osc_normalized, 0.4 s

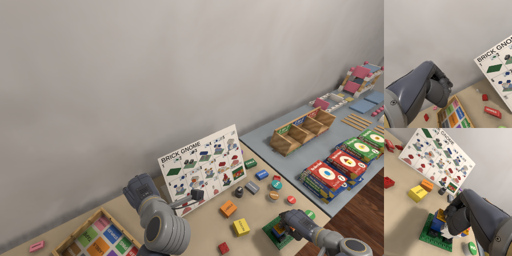R 355 -396 109, 28 10 -95, 90 32 30, 0, tips 22 44 81, 17 48 124, 6 44 74, -10 40 67, -22 39 60. L 440 80 334, 39 19 -90, -81 -39 -43, 0, tips 21 -44 81, 18 -47 124, 6 -44 75, -10 -40 66, -23 -38 60. Base. Camera 116 -14 852, 75 -12 -65, -15 -99 0

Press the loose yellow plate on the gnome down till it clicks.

[-0.020, -0.005, -0.116, -0.013, 0.015, 0.000, 1.00, 0.000, 0.000, 0.000, 0.000, 0.000, 0.000, 0.000, 0.000, 0.000, 0.000, 0.000, 0.000, 0.000, 0.000, 0.000, -0.007, 0.010, 0.002, -0.003, -0.003, 0.000, 1.00, 0.000, 0.000, 0.000, 0.000, 0.000, 0.000, 0.000, 0.000, 0.000, 0.000, 0.000, 0.000, 0.000, 0.000, 0.000, 0.000, 0.000, 0.000]
